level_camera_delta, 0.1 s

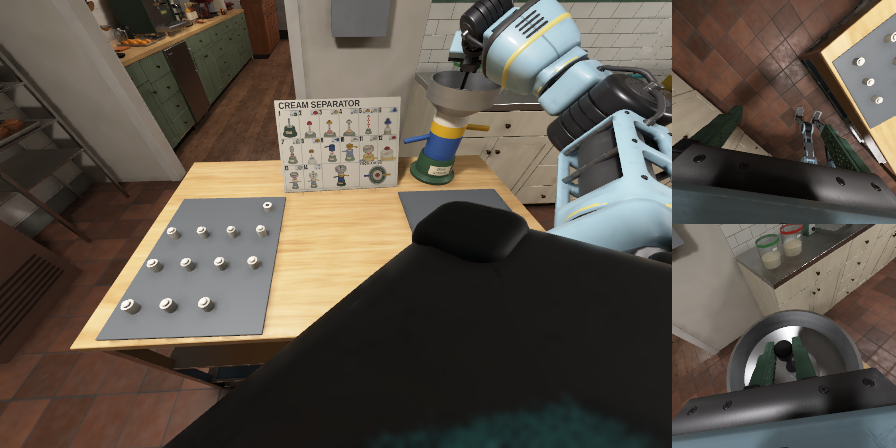R 383 175 765, 39 57 72, 89 -2 -46, 23. L -567 216 -42, 0 100 0, 77 0 64, 110. Base. Head -40 48. Camera 1376, 0 74 67, 100 0 0

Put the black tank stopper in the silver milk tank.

R500505500500500500494 L500500500
